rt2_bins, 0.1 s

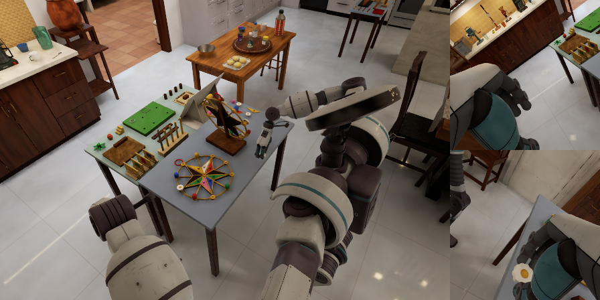R 480 -340 884, 0 4 -100, -6 100 4, 29, tips 21 33 153, 34 82 155, 9 81 154. L 463 582 1334, 4 0 -100, -100 0 -4, 50, tips 21 -23 153, 34 -93 155, 9 -93 155. Base. Camera -61 690 2085, 44 -54 -71, -79 -62 -2

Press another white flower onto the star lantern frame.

0 126 147 129 127 127 117 225 128 128 128 128 128 128 128 128 128 128 128 128 128 128 128 147 128 128 128 128 128 128 128 128 128 128 128 128
